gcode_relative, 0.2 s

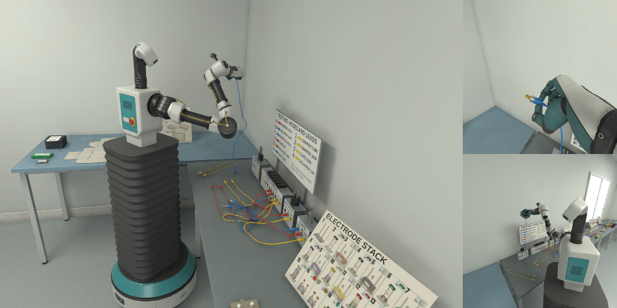R 438 -283 619, 59 49 -65, 81 -41 42, 1, tips 19 35 105, 19 57 107, 6 45 62, -10 43 55, -22 42 51. Base. Camera -977 -1381 846, 74 57 -37, 62 -78 4

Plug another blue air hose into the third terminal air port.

G91 G1 X5.2 Y-27.2 Z-38.7 A-1.1 B5.0 C-8.7 S0.0
M100 (thumb) 1.0 3.5 -3.3
M100 (index) 1.3 -4.0 -4.1
